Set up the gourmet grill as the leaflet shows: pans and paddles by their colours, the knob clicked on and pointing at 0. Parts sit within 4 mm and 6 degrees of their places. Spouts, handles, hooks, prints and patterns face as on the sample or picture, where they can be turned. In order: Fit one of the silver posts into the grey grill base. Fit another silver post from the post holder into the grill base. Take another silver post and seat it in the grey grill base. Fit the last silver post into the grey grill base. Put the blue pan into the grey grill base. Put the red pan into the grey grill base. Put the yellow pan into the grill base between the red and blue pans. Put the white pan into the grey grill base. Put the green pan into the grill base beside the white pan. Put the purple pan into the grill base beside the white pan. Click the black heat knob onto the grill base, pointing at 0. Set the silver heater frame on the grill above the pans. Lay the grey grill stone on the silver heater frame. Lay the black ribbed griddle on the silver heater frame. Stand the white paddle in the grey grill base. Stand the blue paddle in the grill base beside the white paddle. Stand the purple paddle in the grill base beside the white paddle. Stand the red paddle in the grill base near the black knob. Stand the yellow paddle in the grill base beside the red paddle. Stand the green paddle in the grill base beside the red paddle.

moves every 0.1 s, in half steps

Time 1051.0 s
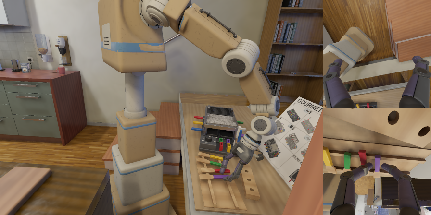C521 R566620383456590499502500400020t500481646i500518646e562511387 L444586572500600500526499596126t500590636i500410637e410479599

R497510500
R498502499t500504500
R498500499t500504500i500495500
Rt500504500
Rt500504498i500493497
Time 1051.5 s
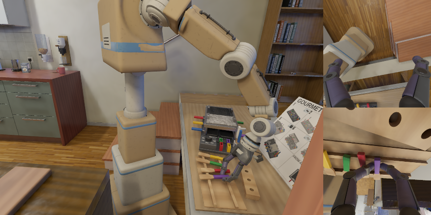C521 R566621383456590499502500400010t500486646i500513647e562513389 L444586572500600500526500596126t500590636i500410637e410479599

Rt500512494i500480490
R497496498t500519490i500470483
R497480498t500519490i500471483
R498460499t500521489i500469481
R499438502i500468481
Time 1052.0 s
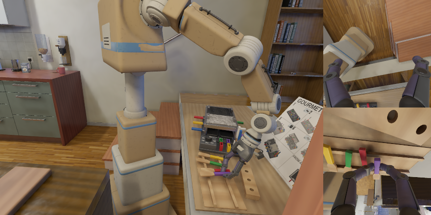C521 R566616383457590499502500400007t500488645i500511646e563509385 L444586572500600500526500596126t500590636i500410637e410479599

R499424502
R498428506502500491500
R500442510500502480500
R499452514500506470500
R501456518501506466500
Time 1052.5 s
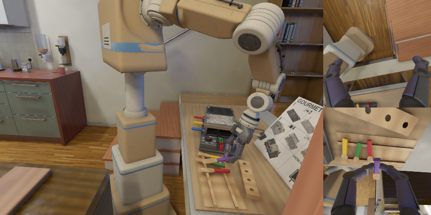C521 R567601385472596500499499400007t500488645i500511646e560492366 L444586572500600501526499596126t500590636i500410637e410479599

R502460524501506466500
R504462528499506464500
R506468532499506464500
R506474535499506462500
R508478536498506463500
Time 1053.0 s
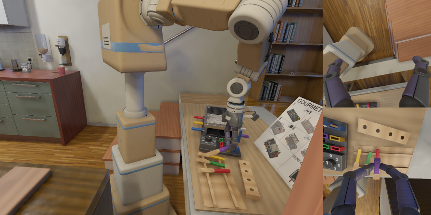C521 R570593393506600499493499400007t500488645i500511646e553486355 L444586572500600501526499596126t500590636i500410637e410480599

R510480537498506463500
R512486541496506462500
R510490540496506462500
R510492540496508462500
R510494540495508464500e535538554
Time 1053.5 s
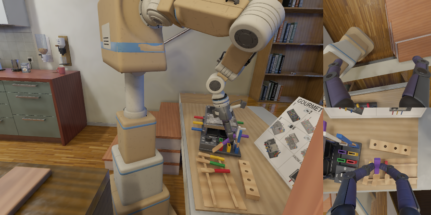C521 R574590404538592494487499401007t500488645i500511646e556491360 L444586572500600501526499596126t500590636i500410637e410480599

R511498538494506465500
R513498542495504464500e524572578
R508498549498500469500e488600553
R505498534498502479500e446612512
R504498505496506485500e426594492
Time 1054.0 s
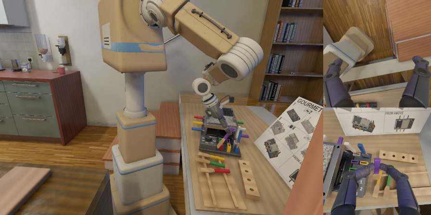C521 R577589414559580491483501401007t500488645i500511646e556511373 L444586573500600500526500596126t500590636i500410637e410479599

R505498496496504485500e438566496
R506498505495502484500
R508500519494504478500
R510498530493506470500e480540540
R511498538492506464500e497534560
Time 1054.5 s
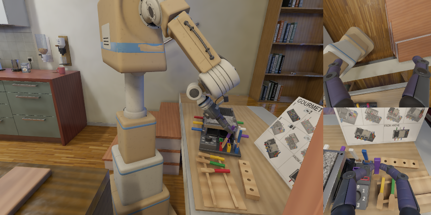C521 R580589419574566484479499402007t500488645i500511646e544526376 L444586572500600500526499596126t500590636i500410637e410480599

R513496542492506461500e505530569
R513496542492506464500e511522571
R514496545493506470500e516514572
R517494550496504479500e521504568
R522494554
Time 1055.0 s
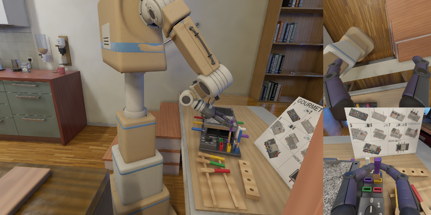C521 R584588432587544477474500403007t500488645i500511646e547531394 L444586573500600500526500596126t500590636i500410637e410480599

R520494547
R513496530
R504500511
R500502503
hold
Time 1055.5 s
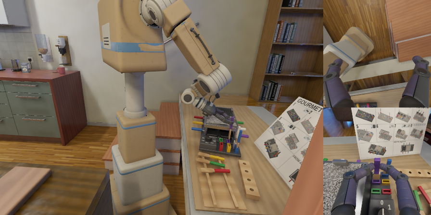C521 R587588438587544477474500403007t500488645i500511646e549531401 L444586572500600500526500596126t500590636i500410637e410480599

hold
hold
hold
R499498494
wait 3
R498502496
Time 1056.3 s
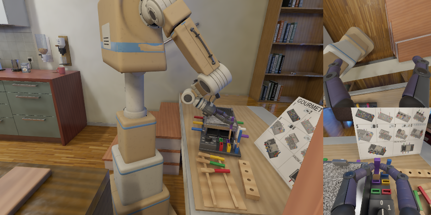C521 R587588437587544477475500403007t500488645i500511646e549531401 L444586573500600500526500596126t500590636i500410637e410480599

R498506496
R498510496
R498510496
R498512496
R500512497
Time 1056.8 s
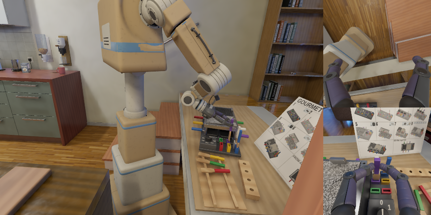C521 R587591437587544477475500403007t500488645i500511646e549530403 L444586573500600500526500596126t500590636i500410637e410480599

hold
hold
hold
hold
R498512499
R497522500
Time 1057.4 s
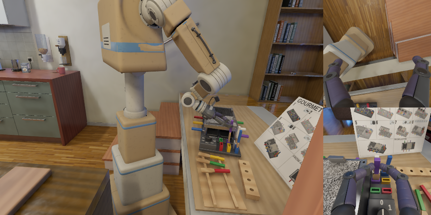C521 R587593437587544477475500403007t500488645i500511646e549530405 L444586572500600500526500596126t500590636i500410637e410480599

R498526499
R498524499t500516492i500475487
R500518497t500506498i500491497
R500510497t500499500i500501500
Rt500497500i500503500
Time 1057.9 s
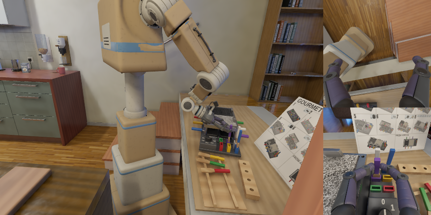C521 R587599437587544477475500403009t500486645i500513646e550530410 L444586573500600500526500596126t500590636i500410637e410480599

R500500497t500497500i500503500
hold
Ri500502500
R496496499t500499500i500503500
R486488502t500498500
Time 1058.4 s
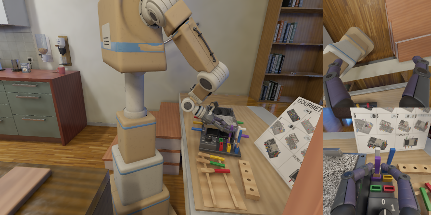C521 R587599438587544477474500403016t500483645i500516646e550530410 L444586573500600500526500596126t500590636i500410637e410480599

R477480500500498503500
R471480488505498514500t500498501
R473486472506496525500i500501500
R480494460509496532500
R488502456509494534500
